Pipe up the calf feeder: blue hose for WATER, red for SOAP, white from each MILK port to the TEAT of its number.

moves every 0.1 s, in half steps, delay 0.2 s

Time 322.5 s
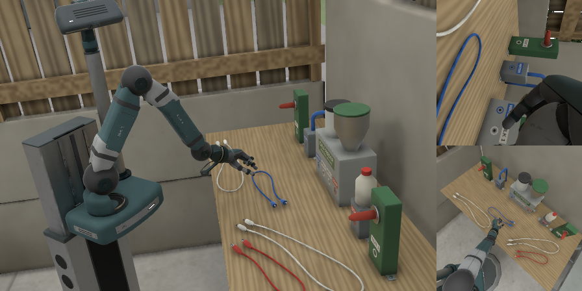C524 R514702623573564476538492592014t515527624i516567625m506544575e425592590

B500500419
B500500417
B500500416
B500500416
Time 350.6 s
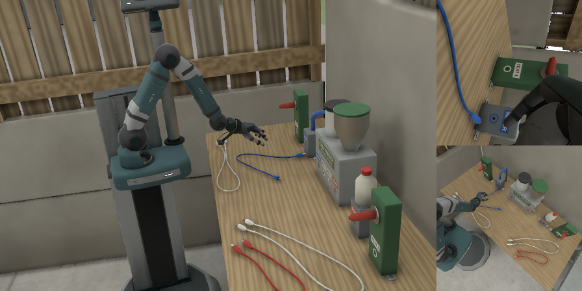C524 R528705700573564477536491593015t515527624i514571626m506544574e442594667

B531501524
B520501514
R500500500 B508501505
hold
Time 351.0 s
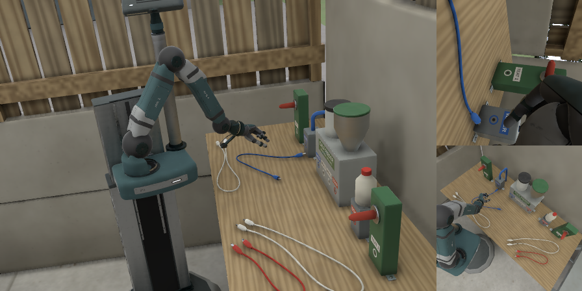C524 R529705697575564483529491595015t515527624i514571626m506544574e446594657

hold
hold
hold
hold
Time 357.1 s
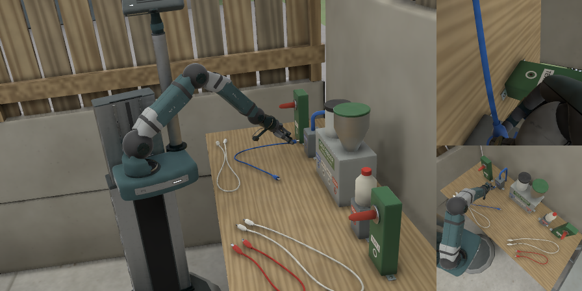C524 R558716720571567476513521597002t518534623i516559625m507544563e464614669

R473500518476482519500t501525490m500501499
R488508517478486515500
R507516514484490512500
R525522510
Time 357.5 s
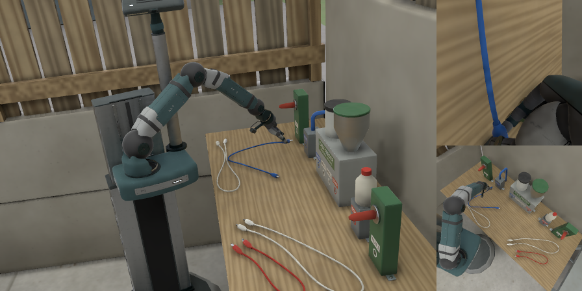C524 R553717723564571472495540591003t518534624i516559625m507545562e463615672

R535522507497502504500
R526514503
Rt500525489
hold
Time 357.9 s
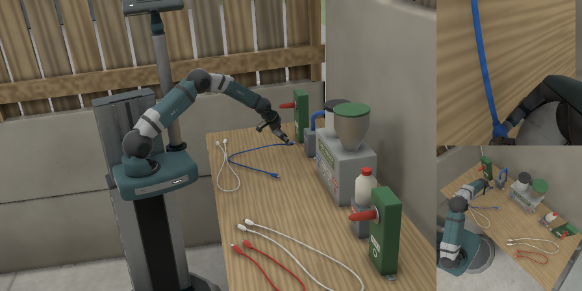C524 R559721725562572470494543590003t518534624i516559625m507545562e467623674

hold
hold
R514504484498498496500t500528487i505470485
R528508471496498496500t501530486i506468484
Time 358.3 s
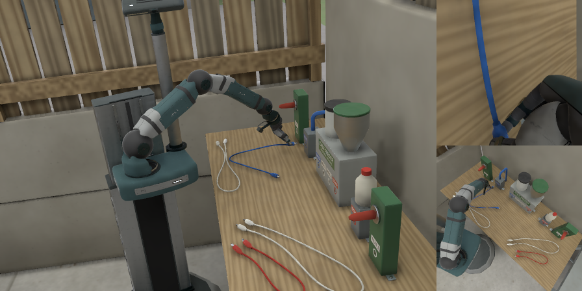C524 R559721724563572470494543590003t518534623i516559625m507545562e467623674

R533508477495498498500
R531504491t501530486i506467483
R520500499
hold
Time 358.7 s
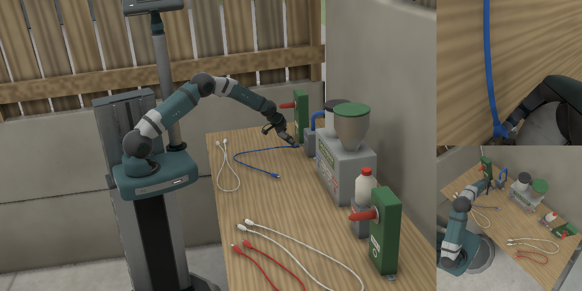C524 R565722720564570469494545589003t518534623i516559625m507545562e471627673

hold
hold
R500498500
R504498498503502496500
R505498497505504493500
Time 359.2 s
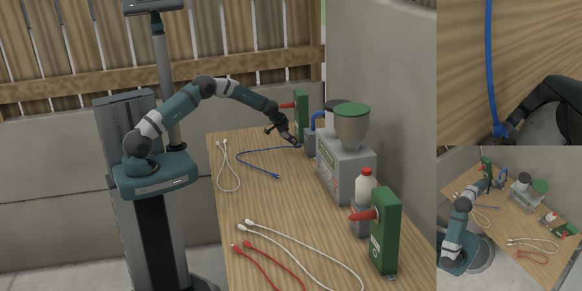C524 R566722720564570469494545589003t518534624i516559625m507545562e471627673

R508500498
R509500500
R507500501
R507498501
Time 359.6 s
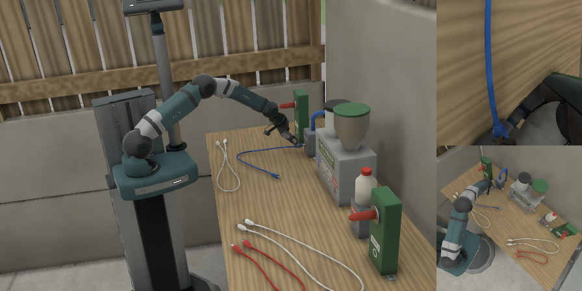C524 R568722720566569469497543590003t518534624i516559625m507545562e471628672

hold
R507500501
hold
hold
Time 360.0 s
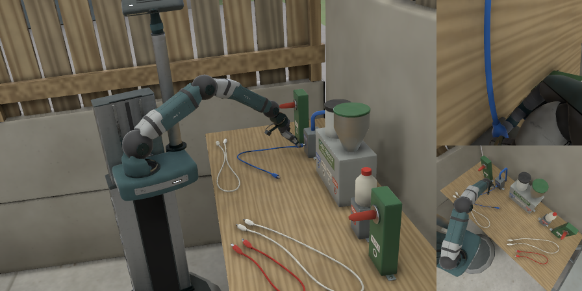C524 R568722720566569469497543590003t518534624i516559625m507545562e472628672

Rt499530486
hold
R505500502
R506502504
R507506505
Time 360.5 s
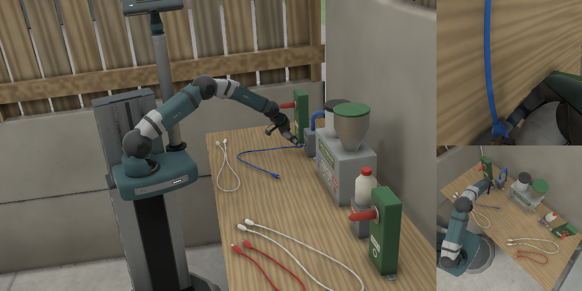C524 R568722720566569469497543590002t519534624i516559625m507545562e472628672

R505504506
R504500504t497530486
R504496500
R504492498
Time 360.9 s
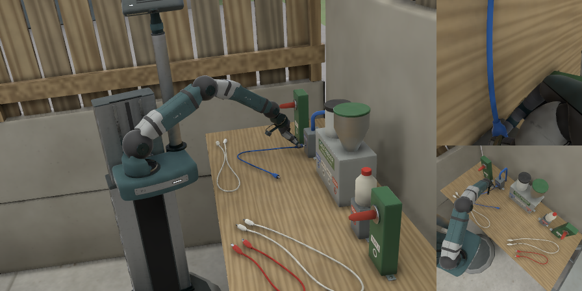C524 R569723721566569469497543590002t519535623i516559625m507545562e472629673

R504490496
R506490495
R508492494
R508496494
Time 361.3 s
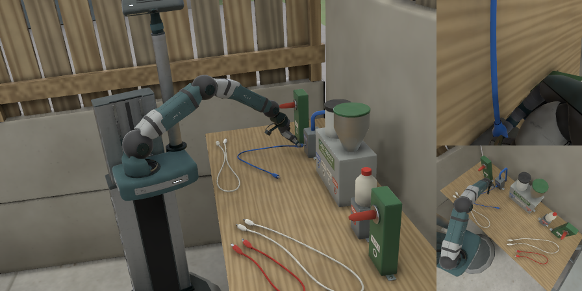C524 R568722720566569469497543590002t518535623i516559625m507545562e471628672

R507500496
R507504501
hold
R507500501
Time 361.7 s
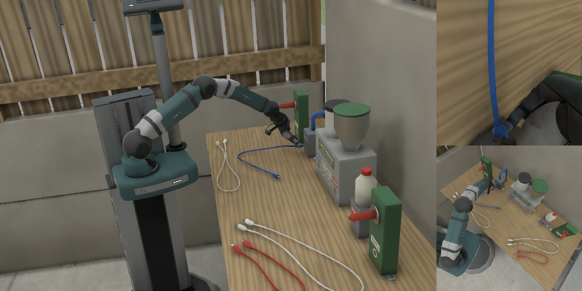C524 R568722720565569469497543590002t517535623i516559625m507545562e472628672

R507498501
hold
hold
hold
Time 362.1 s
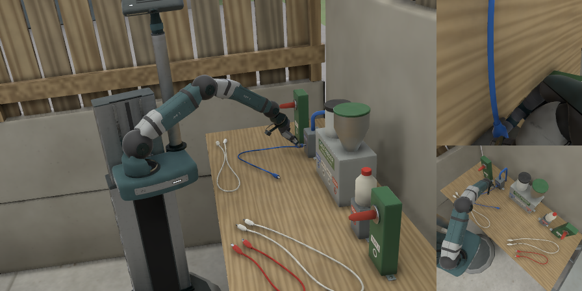C524 R568722720566569469497543590002t517535623i516559625m507545562e472628672

R503498501
R498498501
R494500501501498497500
R489498501
R491498500
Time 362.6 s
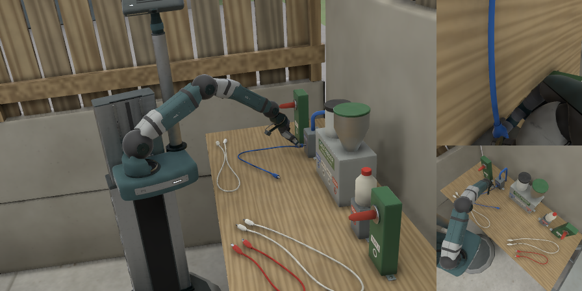C524 R568722720566568470497543590002t516535623i516559626m507545562e471627672

hold
hold
hold
R500504500511512499500
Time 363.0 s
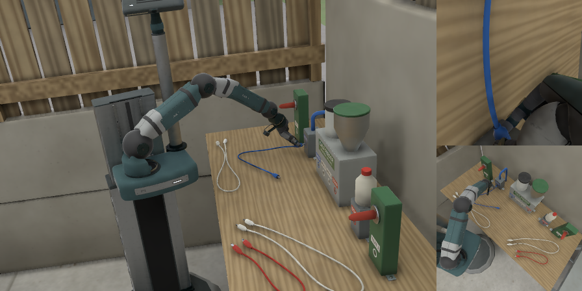C524 R567722720567568470497543590002t513535623i516559626m507545562e471626672

R502506499520522499500
R506504499515516499500
R507500501
R507500501
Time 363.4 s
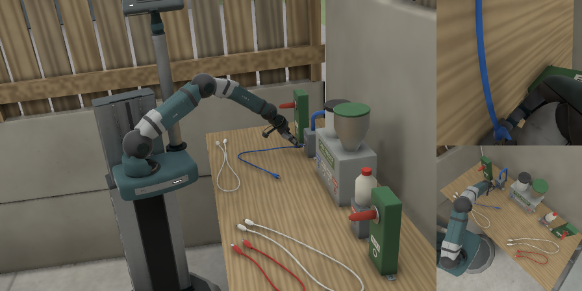C524 R567723720564571470506534594002t512535623i516559626m507545562e471626672

R507500501
R505498502t505529486
hold
hold
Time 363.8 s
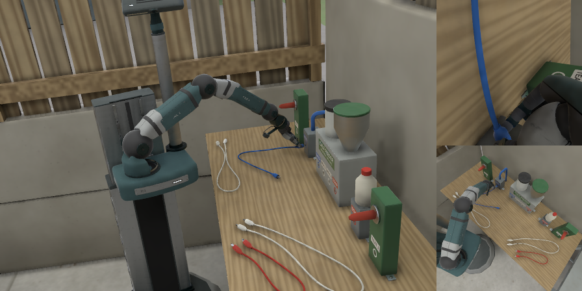C524 R568723720564571470507534594002t513535623i516559626m507545562e471627672

R503500501
hold
R504498500t505530486
R507496501500500500500
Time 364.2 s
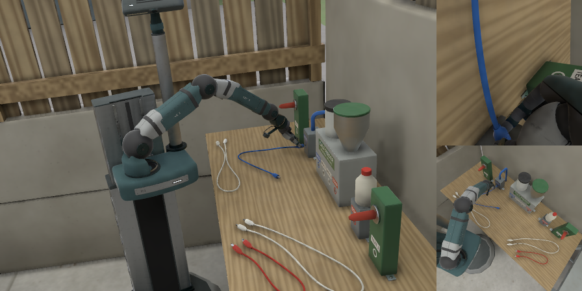C524 R569723720564571470507534594002t513535623i516559626m507545562e471627672

R509496500
R511494499
R513494498
hold
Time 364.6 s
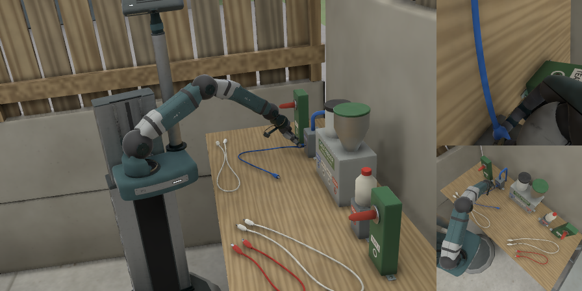C524 R569723720564571469507535594002t514535623i516559626m507545562e472628672

R508496498
hold
Rt505530486
hold
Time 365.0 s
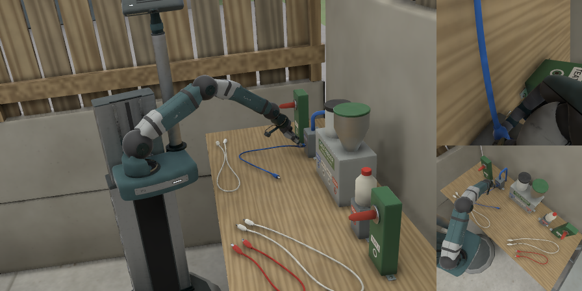C524 R570723721564571469507535594003t514535623i516559626m507545562e472628672

Rt506534483i507463479
R509498496t506537480i508461476
Rt506538479i508460475
R513496496
R518494496502502499500t507538479
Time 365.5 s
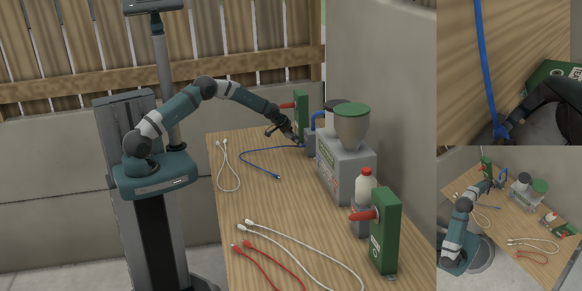C524 R570723720564571469507535594002t515535623i516559626m507545562e472629672

R520494495
R524494495
R526494494
R529494490501502497500
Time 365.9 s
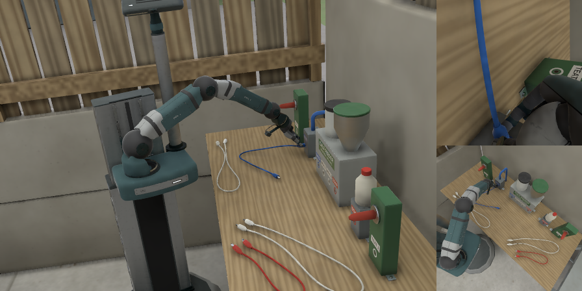C524 R571722721563571469507535593002t517535623i517559626m507545562e473630672

hold
hold
hold
R516496492
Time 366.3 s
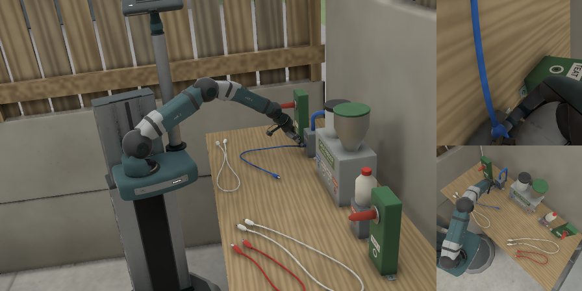C524 R572722721563571468507535593002t518535623i517559625m507545562e473631672

R510498493501500497500
R505498493
R501500493501500497500
R499500494
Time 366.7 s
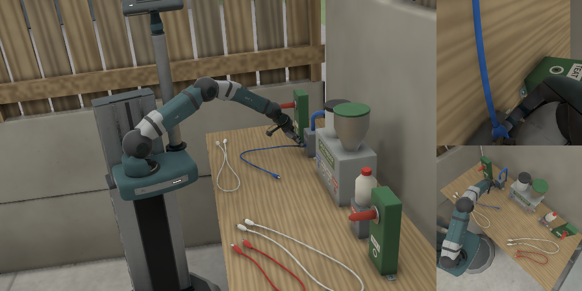C524 R572722721563571469507535593002t516535623i517559625m507545562e473630672

R497500495
hold
hold
R499498498500500500500 B500500500
hold
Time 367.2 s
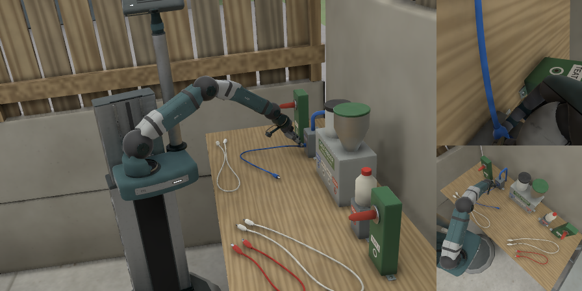C524 R571723721564571469507534594002t515535623i516559625m507545562e472629672

R499498498
hold
R500498500
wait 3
Rt507538480i508462477
R498500496t503519493i503480492
R496498496t500499500i500501500
R490492498t500498500i500502500
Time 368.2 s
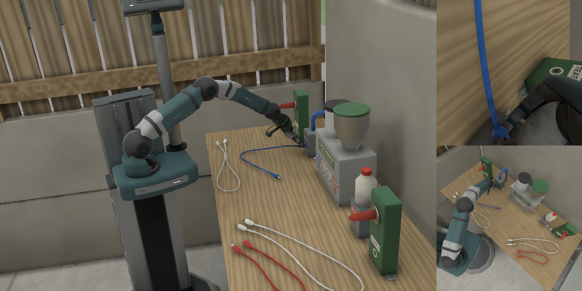C524 R571723721564571469507534594003t515534623i516559625m507545562e472629672

R481484503500498500500t500496500i500504500
R470474508500496500500t501493500i500506499m500499503
R465468511500496500500t501494501m500499504
R463468511500496500500m500499508
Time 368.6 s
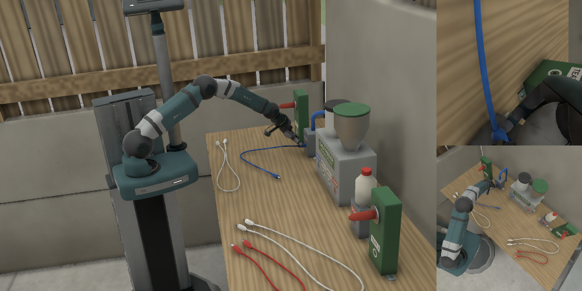C524 R568720721564571470506534594007t515531623i516562626m507545562e470625672

R465470511500496500500t500499500i500501500
R477482507m500501505
Rt500501500m500501503
Rm500500502
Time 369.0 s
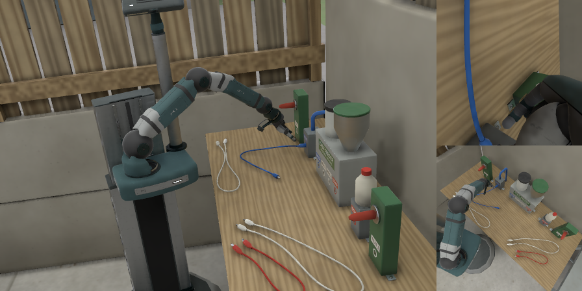C524 R561714724565570472503534594014t515526624i516567625m507544570e465618672

R500498500m500500502
R497494499
R485476496500498500500m500500502
R470458488502500499500
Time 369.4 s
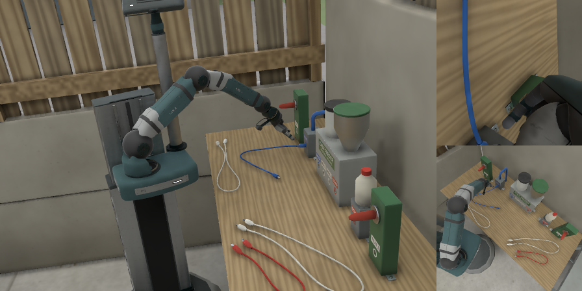C524 R560714724565571472503534594013t515527624i516567625m507544573e465618671

R457458463511508495500
R452472439517516489500
R452488425521518488500
R455496422522520487500
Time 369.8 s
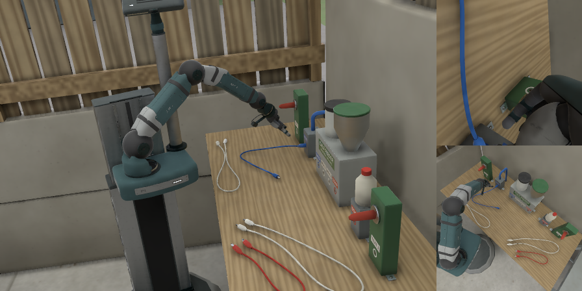C524 R552706717567570474509527596013t515527624i516567625m507544574e458606666

R456498424522520487500
R455498426522520487500
R457500430521518488500
R460500437519516488500
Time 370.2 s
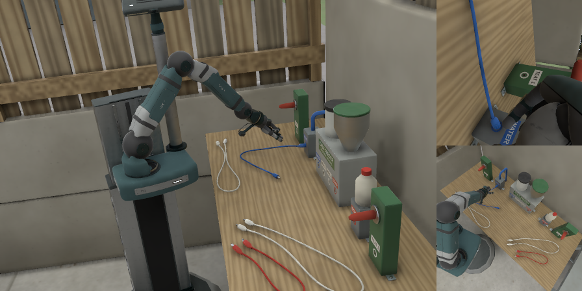C524 R543705703570567476523511597013t515527624i516567625m507544574e451597658

R464500444517514489500
R468500453515512490500
R482500473
R495500489502502499500
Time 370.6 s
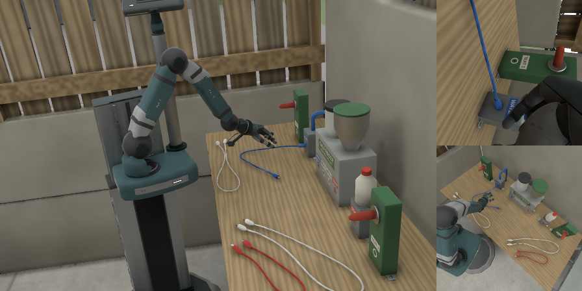C524 R535705690573565477534494594013t515527624i516567625m507544574e448594654

R501500497
hold
hold
hold
B497500500
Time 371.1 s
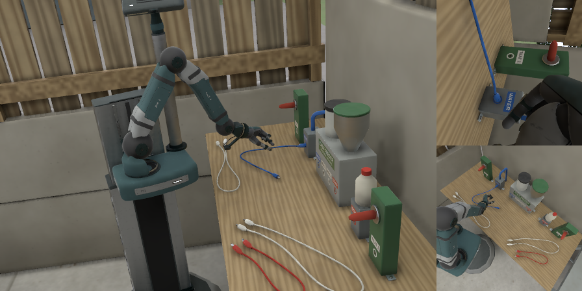C524 R533705688573564477536492593013t515527624i516567625m507544574e448594653

B487500502
B473500504
B460500506
B449500508
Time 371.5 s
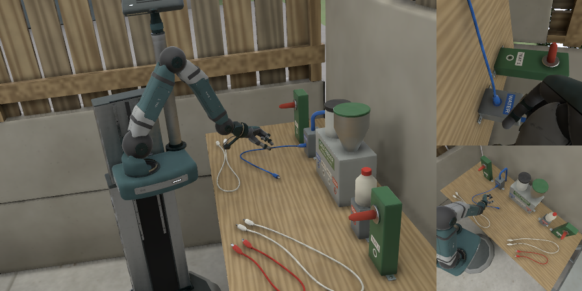C524 R531705693573565478536492593013t515527624i516567625m507544574e445594659

B442499509
B439499509
B440500508
B444500507
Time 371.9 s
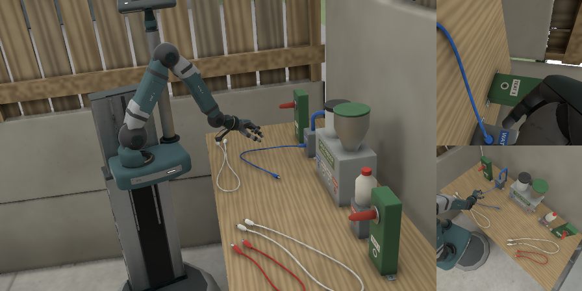C524 R521705720574564480533492594013t515527624i516567625m507544574e436594682

B451500508
B461500507
B473500504
B488500502
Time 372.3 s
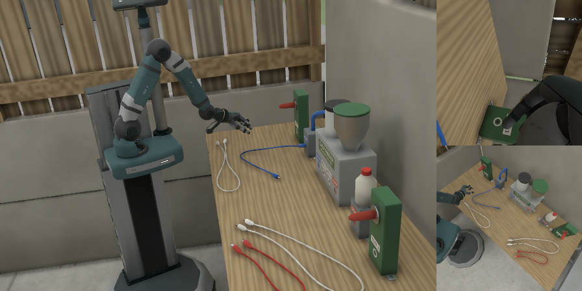C524 R510705744574564481531492595013t515527624i516567625m507544574e427594703

B498500495
B501500483
B500500468
R498500501 B500500455
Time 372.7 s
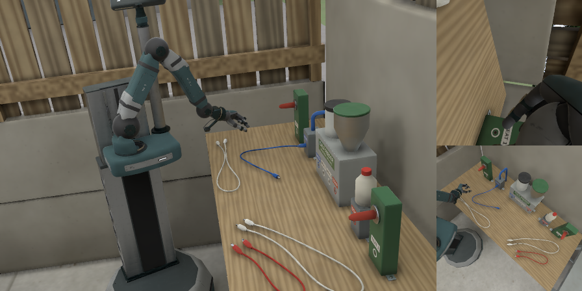C524 R511705741573564479534492594013t515527624i516567625m507544574e426594705

B500500445
R501500497 B500500436
B500500430
R499498498 B500500426
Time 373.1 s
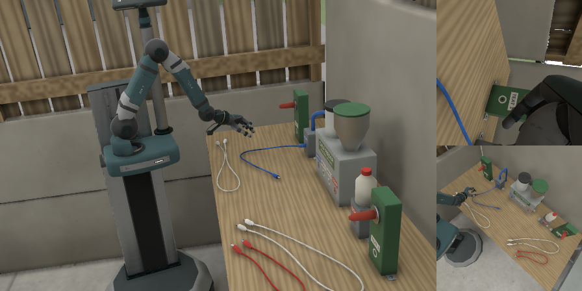C524 R517705717569564466550492586013t515527624i516567625m507544574e427594697

B500500425
R499500498 B500500427
B500500432
R500500500 B500500439
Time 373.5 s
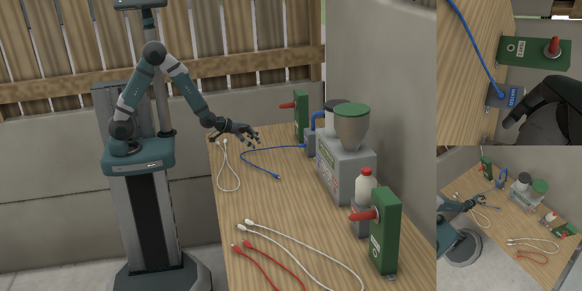C524 R518705689561564454566492575013t515527624i516567625m507544574e425594686

B500500447
B500500459
B500500472
R501500502 B500500486
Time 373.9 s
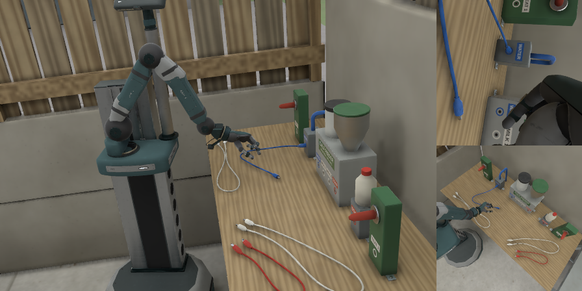C524 R515705667552564444577492563013t515527624i516567625m507544574e423594679

hold
R501500502
hold
hold
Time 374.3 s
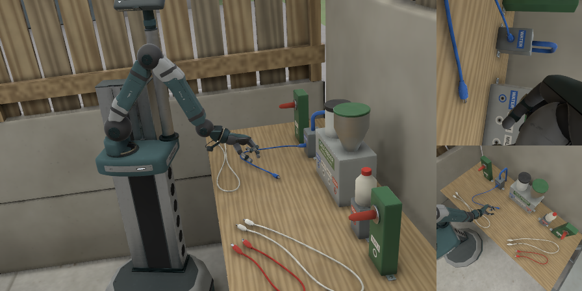C524 R514705664551564443578492562013t515527624i516567625m507544574e423594678

R504500503
R519504515500496504500
R537510529500494509500
R548516539501492511500
R553518543502492513500
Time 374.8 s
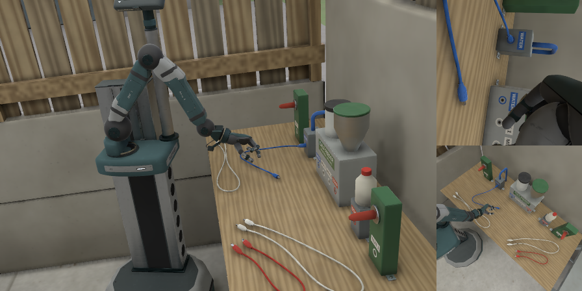C524 R518706667551566445577494564013t515527624i516567625m507544574e425595679

R548522543501492511500
R539526539502492508500
R521534525501496506500
R508536512
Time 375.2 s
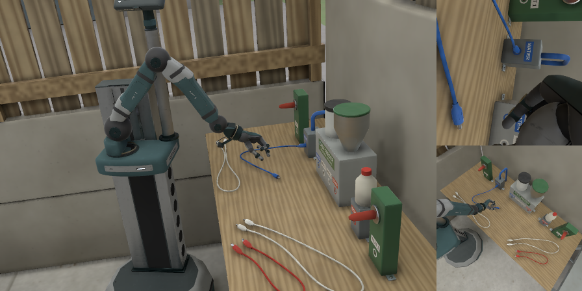C524 R527710675548570448574500568013t515527624i516567625m507544574e432600682

R503524505
hold
hold
hold
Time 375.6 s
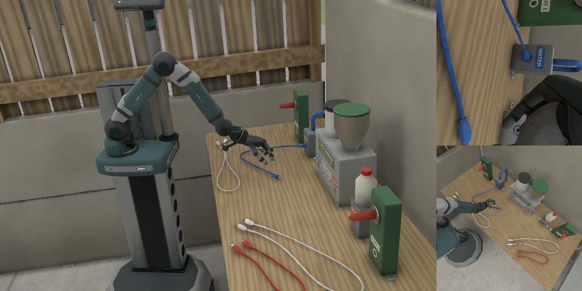C524 R530717677547571448573501568013t515527624i516567625m507544574e435604682

R507518496
R515536490499502498500
R522544487
R521546488501502497500
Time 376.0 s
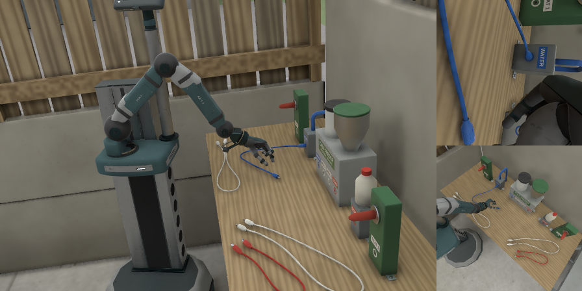C524 R531720676548571448573501568013t515527624i516567625m507544574e438607682

R513542491
R509538496
R504532498500500500500
R500524500
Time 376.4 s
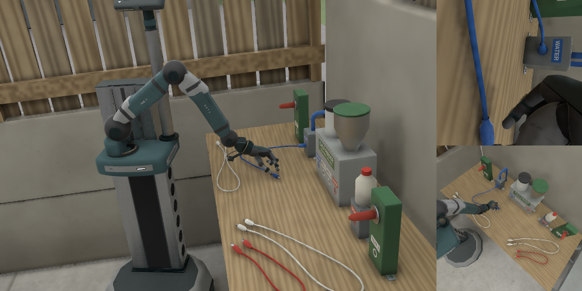C524 R535730674548571448574500567013t515527624i516567625m507544574e445614681

R498512501
hold
hold
R500500500t500504500i500497500
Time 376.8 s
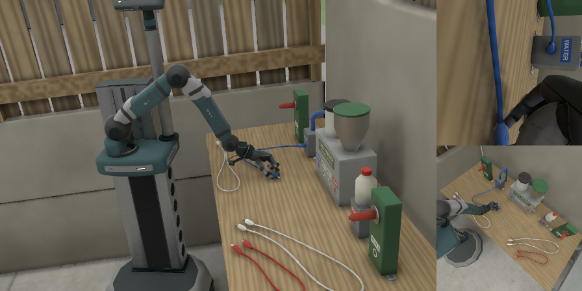C524 R535733674548571448574500567013t515527624i516567625m507544574e446617681

hold
Rt500504500i500497500
Rt500504500i500497500
Ri500497500
Rt500503500i500497500
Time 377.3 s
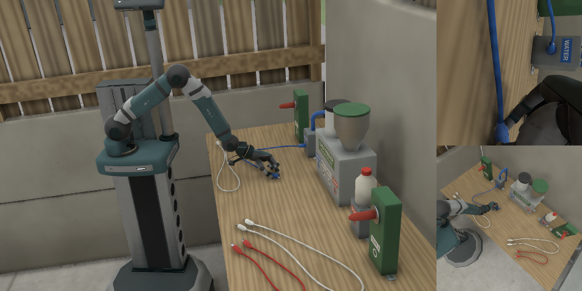C524 R535733674548571448574500567008t516531624i516564625m507544574e446617681

Ri499501500
Rt500509497i501491497m500500499
Rt501519493i503481493m500500497
Rt503526489i505473489
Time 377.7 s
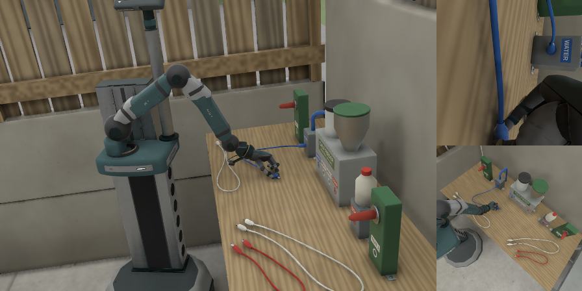C524 R535733674548571448574500567005t516533624i515563625m507544574e446617681

Ri505475489m500500497
Rt503525489i505475489m500500497
Rm500500497
Rm500500497
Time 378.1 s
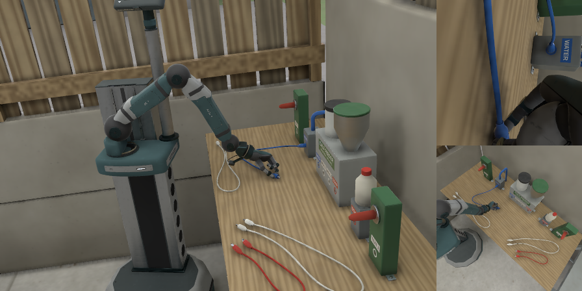C524 R535733674548571448574500567002t515535624i516560625m507544570e446617681

Rm500500497
R500496500
R500484500m500500497
R500468500
R500452500m500500497
